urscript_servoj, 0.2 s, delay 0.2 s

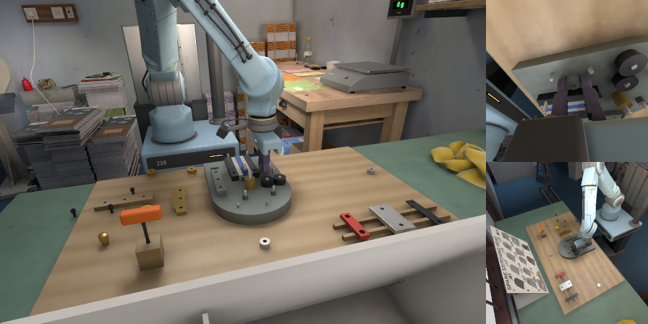R joints 0 38 39 117 -50 44 -37, 451 216 53, 0 0 -100, 100 0 0, 20. Torso joints 506. Camera 1021 46 349, -88 19 -44, 23 97 -4
servoj([0.0005, 0.6585, 0.6770, 2.0434, -0.8689, 0.7745, -0.6477])
rq_move(185)
set_torso([0.506])

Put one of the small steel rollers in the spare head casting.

servoj([0.0064, 0.6495, 0.6849, 2.0429, -0.8624, 0.7842, -0.6578])
rq_move(142)
